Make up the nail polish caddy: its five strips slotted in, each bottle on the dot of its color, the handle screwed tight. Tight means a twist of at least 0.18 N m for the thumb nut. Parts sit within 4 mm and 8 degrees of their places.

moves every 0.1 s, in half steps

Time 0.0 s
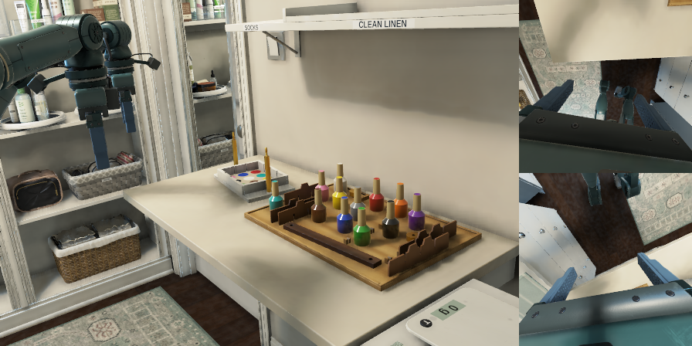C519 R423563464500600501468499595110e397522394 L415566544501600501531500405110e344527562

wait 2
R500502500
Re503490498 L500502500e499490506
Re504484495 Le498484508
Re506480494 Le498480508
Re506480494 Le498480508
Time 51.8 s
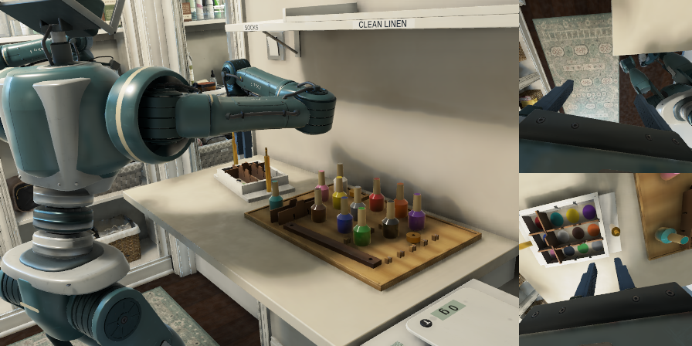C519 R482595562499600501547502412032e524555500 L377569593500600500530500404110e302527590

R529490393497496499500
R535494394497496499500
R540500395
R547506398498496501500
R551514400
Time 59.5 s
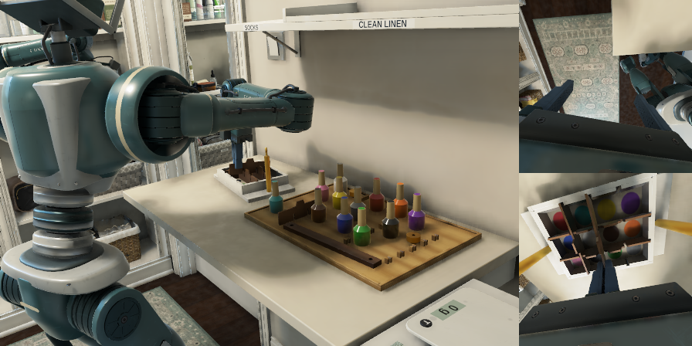C519 R475609583493600498544501410002e514558517 L377569593500600500530500404110e302527590

R501512502
R500514500501500497500
R498514501503500493500
R500500500500500500500
R501502502498500504500
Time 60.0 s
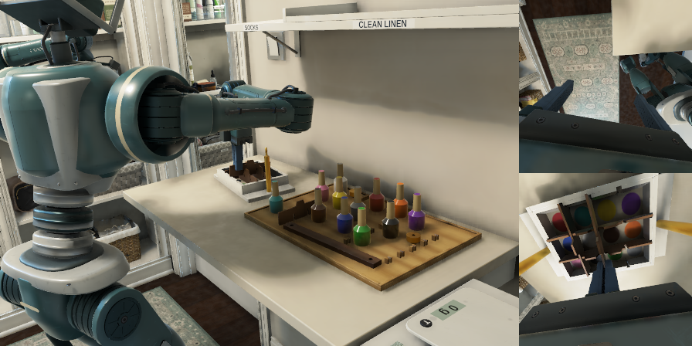C519 R475610583494600498544501410002e514558517 L377569593500600501530500404110e302527590

hold
hold
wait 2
R500492500502500499500
R500480500502500496500
R500470500504500495500
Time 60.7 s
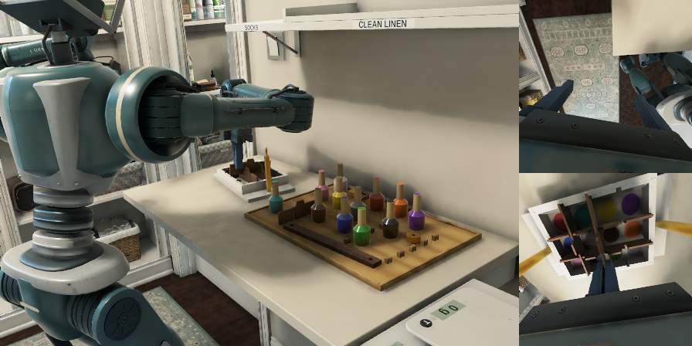C519 R475609583495600499544501410002e514558517 L377569593500600500530500404110e302527590

R500468500503500493500
R499472498503500493500
R498476501
R500486500501500497500
hold
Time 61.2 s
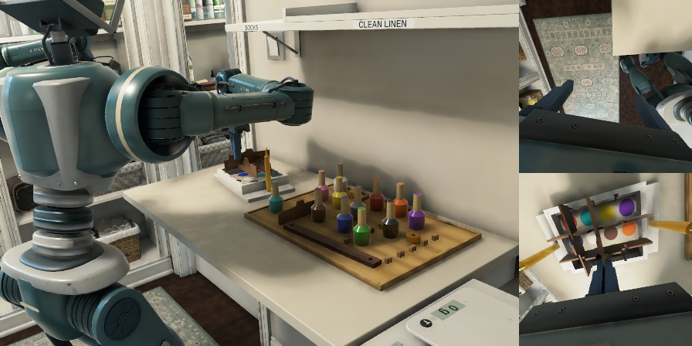C519 R475602583499600500544501410002e514554518 L377569593500600500530500404110e302527590

hold
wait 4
R500502500499500503500
R500504500498500508500
R500508500498500508500
R500510500
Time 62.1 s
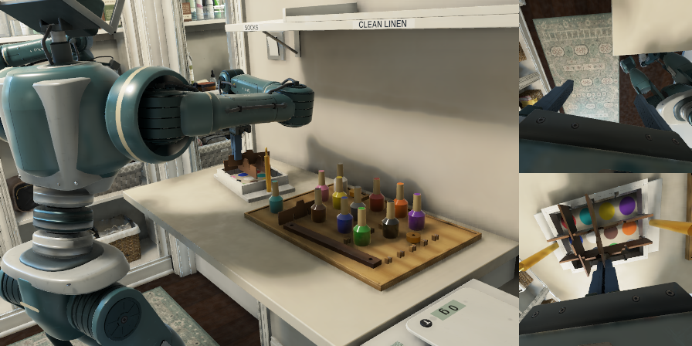C519 R475603583495600500544502410002e515555517 L377569593500600500530500404110e302527590

R500512500
R500512500
R500512500
R500510500
R500510500
